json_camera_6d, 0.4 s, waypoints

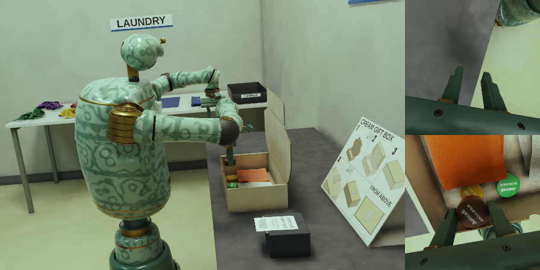R 112 102 1591, 8 96 26, 2 26 -97, 48. L 55 -60 1804, 8 96 26, -100 8 1, 30. Base. Camera 638, -8 -96 -27
{"right": {"position": [0.112, 0.102, 1.591], "rotation": [0.997, -0.080, -0.006, 0.016, 0.262, -0.965], "gripper": 0.048}, "left": {"position": [0.055, -0.060, 1.804], "rotation": [0.014, 0.265, -0.964, -0.997, 0.081, 0.008], "gripper": 0.030}, "base": [0.000, 0.000, 0.000]}

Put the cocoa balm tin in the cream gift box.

{"right": {"position": [0.117, 0.134, 1.600], "rotation": [0.997, -0.080, -0.006, 0.015, 0.262, -0.965], "gripper": 0.042}, "left": {"position": [0.055, -0.060, 1.804], "rotation": [0.014, 0.265, -0.964, -0.997, 0.081, 0.008], "gripper": 0.030}, "base": [0.000, 0.000, 0.000]}
